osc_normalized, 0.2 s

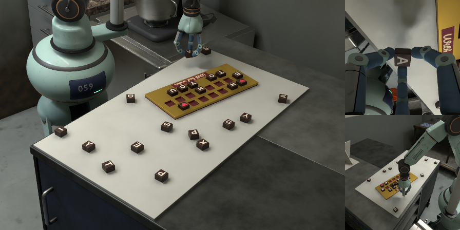R 244 347 997, -1 0 -100, 75 -66 -1, 30, tips 0 -22 146, 20 12 147, -20 11 146. Base. Camera 1744 -713 1962, -69 46 -56, 54 84 3

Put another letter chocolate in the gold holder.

[0.307, 0.004, 0.032, 0.004, 0.000, 0.123, 0.79, 0.000, 0.000, 0.000, 0.000, 0.000, 0.000, 0.000, 0.000, 0.000, 0.000, 0.000, 0.000]
